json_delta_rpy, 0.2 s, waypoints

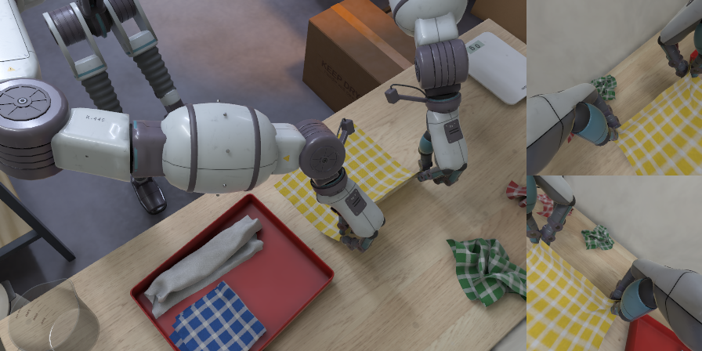R 864 129 915, -7 0 -100, 98 19 -7, 0, tips 16 53 152, 30 59 154, 5 66 156. L 863 347 930, -7 0 -100, -99 15 7, 0, tips 15 -50 153, 30 -59 154, 5 -65 154. Base. Camera 1067 -233 1790, -41 29 -87, 58 81 0

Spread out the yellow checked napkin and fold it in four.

{"right": {"position": {"x": -26.2, "y": -1.1, "z": 14.2}, "rotation": {"roll": 0.2, "pitch": -5.6, "yaw": 0.8}, "thumb": {"thumb_x": 10.0, "thumb_y": 32.6, "thumb_z": -15.2}, "index": {"index_x": -1.6, "index_y": -20.7, "index_z": -10.5}, "middle": {"middle_x": 2.0, "middle_y": -14.0, "middle_z": -7.5}}, "left": {"position": {"x": -33.1, "y": -2.2, "z": 18.8}, "rotation": {"roll": 0.0, "pitch": -5.7, "yaw": 1.5}, "thumb": {"thumb_x": 9.9, "thumb_y": -36.0, "thumb_z": -16.0}, "index": {"index_x": -1.6, "index_y": 21.6, "index_z": -10.4}, "middle": {"middle_x": 1.8, "middle_y": 12.7, "middle_z": -6.2}}, "base": {"forward": 0.0, "left": -0.3, "turn_left": 0.0}}
